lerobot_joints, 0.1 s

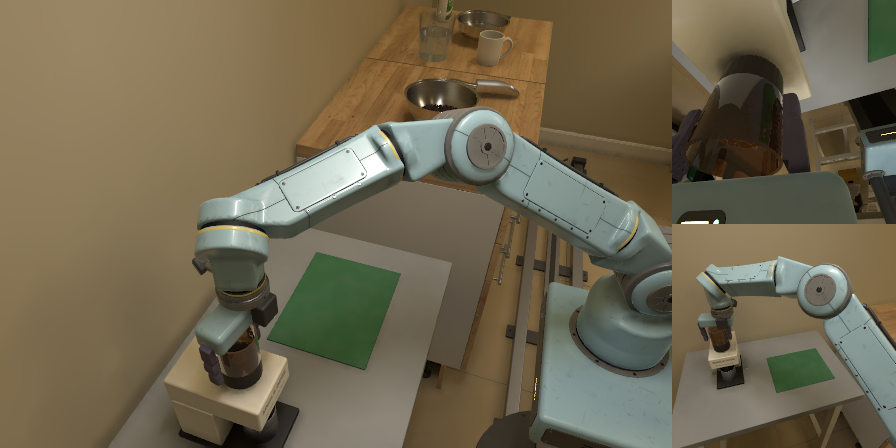R joints -14 53 39 59 -58 93 -150, 612 337 217, -1 0 -100, -16 -99 0, 72. Torso joints 513. Base. Camera 340 717 813, 27 -71 -65, -94 -35 0
{"j1.pos": -14.4, "j2.pos": 52.6, "j3.pos": 39.4, "j4.pos": 59.3, "j5.pos": -58.3, "j6.pos": 92.6, "j7.pos": -150.1, "grip.pos": 100, "t1.pos": 512.6, "forward.pos": 0.0, "left.pos": 0.0, "turn_left.pos": 0.0}

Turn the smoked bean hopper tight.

{"j1.pos": -14.3, "j2.pos": 53.3, "j3.pos": 39.9, "j4.pos": 58.2, "j5.pos": -59.3, "j6.pos": 93.4, "j7.pos": -158.0, "grip.pos": 46, "t1.pos": 512.6, "forward.pos": 0.0, "left.pos": -0.1, "turn_left.pos": 0.0}
